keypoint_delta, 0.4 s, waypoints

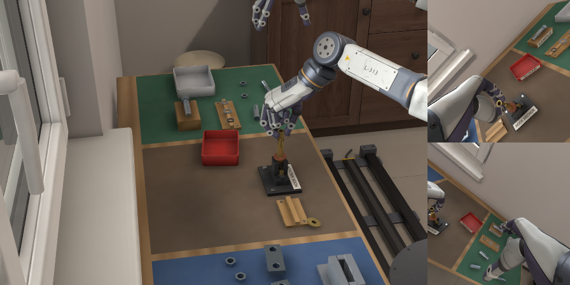R 150 574 1442, 0 100 0, -99 0 -14, 96, tips 15 -12 123, 21 106 124, 4 106 125, -13 107 122, -28 104 102. L 129 729 1202, 1 100 0, 100 -1 -6, 7, tips 15 -35 124, 24 -55 125, 6 -58 125, -10 -40 60, -21 -40 55. Camera 867, -2 53 85, 100 3 0

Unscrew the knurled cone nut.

R500500500 L499500501487499517514499483t501488497i499505498m499507497r500499497l500499498
